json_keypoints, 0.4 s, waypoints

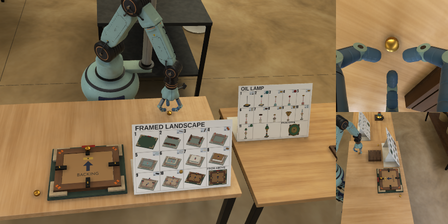R 238 287 38, 1 -1 -100, 100 -4 1, 35, tips 0 -26 132, 22 13 132, -22 13 133. Base. Camera 1537 -32 1221, -72 18 -67, 17 98 8
{"arm": {"points": [237.6, 288.0, 158.1, 210.8, 288.3, 37.9, 265.9, 286.0, 38.3], "thumb": [0.0, -25.7, 132.4], "index": [22.1, 12.6, 132.4], "middle": [-22.0, 13.1, 132.6]}, "base": [0.0, 0.0, 0.000]}

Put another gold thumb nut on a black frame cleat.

{"arm": {"points": [233.6, 295.1, 150.1, 206.0, 295.3, 30.1, 261.6, 294.9, 30.1], "thumb": [0.0, -25.9, 132.4], "index": [22.7, 12.5, 132.3], "middle": [-22.1, 13.0, 132.5]}, "base": [-0.6, 0.2, 0.000]}
